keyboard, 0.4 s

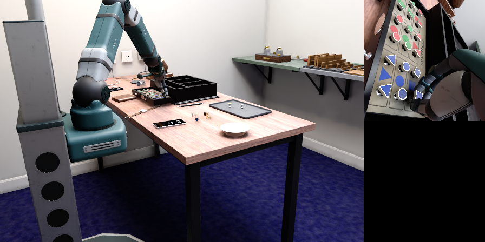R -102 369 1563, 27 96 4, -1 -4 100, 6, tips 15 34 124, 22 58 125, 4 51 124. Base. Camera 419, -1 31 95, 100 3 0

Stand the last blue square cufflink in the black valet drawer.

> f2 x6
